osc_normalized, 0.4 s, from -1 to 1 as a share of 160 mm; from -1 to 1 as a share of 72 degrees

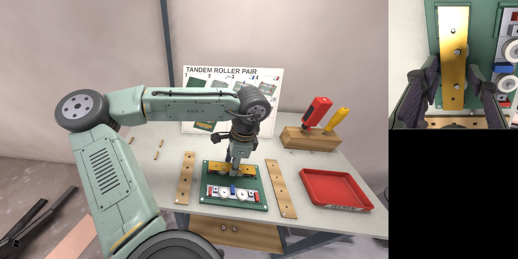R 470 -242 53, 0 0 -100, -90 43 0, 44. Base. Head -18 43. Camera 235 -26 486, 70 -23 -68, -31 -95 0

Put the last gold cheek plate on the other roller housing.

[0.108, 0.064, 0.194, 0.000, 0.001, 0.165, 0.27, 0.000, 0.000, 0.000, 0.000, 0.000]
